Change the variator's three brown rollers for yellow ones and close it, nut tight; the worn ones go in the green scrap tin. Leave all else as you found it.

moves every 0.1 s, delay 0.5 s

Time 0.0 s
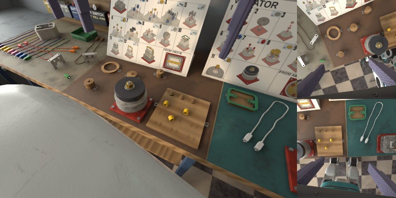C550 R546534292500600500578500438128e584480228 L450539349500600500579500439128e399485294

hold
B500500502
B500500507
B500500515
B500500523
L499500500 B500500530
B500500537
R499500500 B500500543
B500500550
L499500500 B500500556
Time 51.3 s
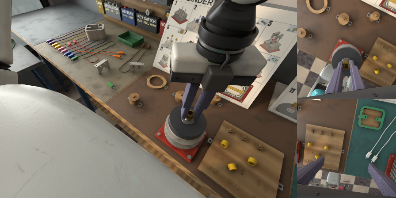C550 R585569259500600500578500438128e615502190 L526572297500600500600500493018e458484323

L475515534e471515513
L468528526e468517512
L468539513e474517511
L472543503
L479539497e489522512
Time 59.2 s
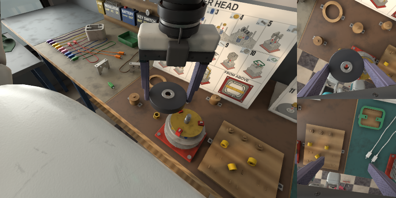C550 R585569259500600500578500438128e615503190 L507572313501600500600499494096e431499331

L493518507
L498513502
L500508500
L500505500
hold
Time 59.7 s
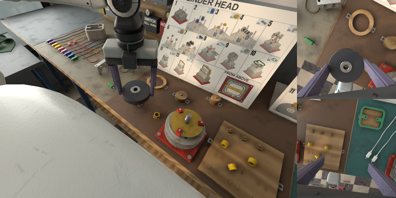C550 R585569259500600500578500438128e615502190 L488590330500600500600500494096e413515330

hold
hold
L501500500500500500516
hold
hold
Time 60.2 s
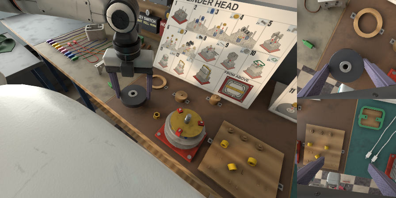C550 R585569259500600500578500438128e615502190 L487595331500600500600500494096e413517331

hold
hold
hold
L500498500
L500496500
L500492500
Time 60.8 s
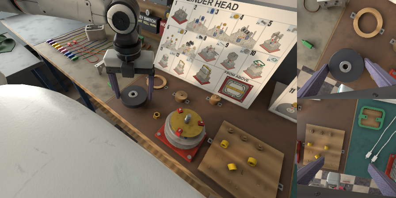C550 R585569259500600500578500438128e615502190 L487595331500600500600500494112e413517331

L499486500
L503480497500502500490
L510476491500503500500
L520471483500505500500
L532467472500508500500
L542468463499510500500
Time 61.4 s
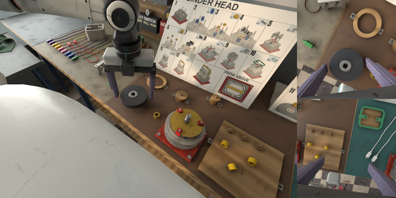C550 R585569259500600500578500438128e615502190 L487594331500600500600500494112e413517331

L548473458499510500500
L549480457499510500500e559468496
L549487457499510499500e559473492
L543495463499509499500e552483492
L532503472499507499500
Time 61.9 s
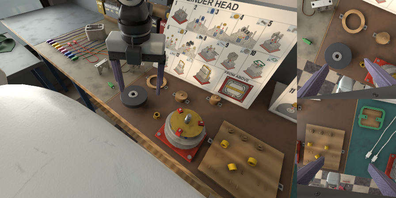C550 R585569259500600500578500438128e615502190 L498577321500600501599500484102e427504332

L520510484499504499500
L509514494
L502514499
L500510500
L500505500
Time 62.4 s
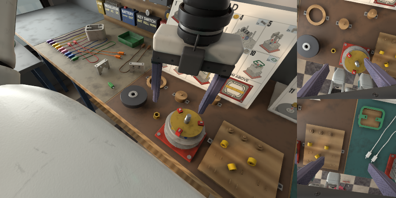C550 R585569259500600500578500438128e615502190 L522570300499600500594501467102e456492329

hold
hold
hold
L500501501500509500500
L500502501500518500500
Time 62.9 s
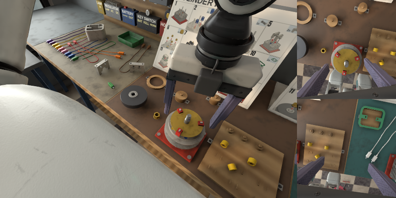C550 R585569259500600500578500438128e615503190 L526576297500600500593500464102e460494330

L500503501500522500500
L499504500500520500500
L499507500500512500500
L500510500e502501500
L500511500500501500500
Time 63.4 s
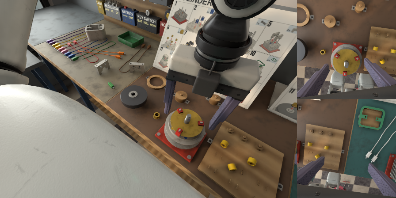C550 R585569259500600500578500438128e615503190 L526576297500600500588500453102e460496331

L500510500
L500507500
L500504500501499500471
L500502500
L500501500500500500500
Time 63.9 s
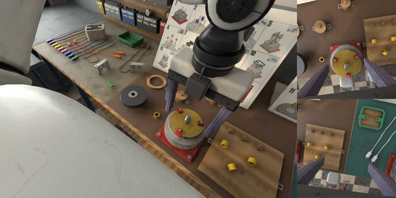C550 R585569259500600500578500438128e615502190 L526580297500600500577500436102e461498332

hold
L500500500
hold
hold
L500499500
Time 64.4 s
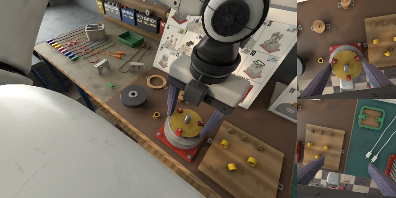C550 R585569259500600500578500438128e615502190 L526583297500600500577500436084e461499332

L500497500
L500493500
L500490500
L500487500
L500484500
L500481500
L500479503
L502482514
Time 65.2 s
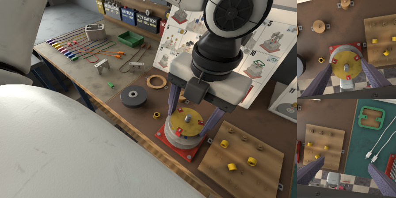C550 R585569259500600500578500438128e615502190 L526581297500600500577500436084e461498332

L504488527
L506498543e491508506
L508507555e492513508
L509520557e496519510
L508532552e500522511
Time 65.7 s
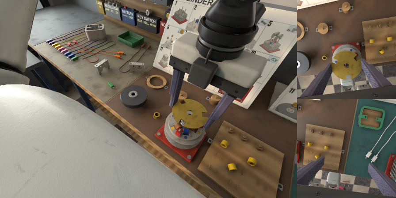C550 R585569259500600500578500438128e615502190 L526570300500600500577500436084e458496331

L506542540e502522510
L504545528e503522509
L503538516501500499500e503517506
L502528508
L501520502
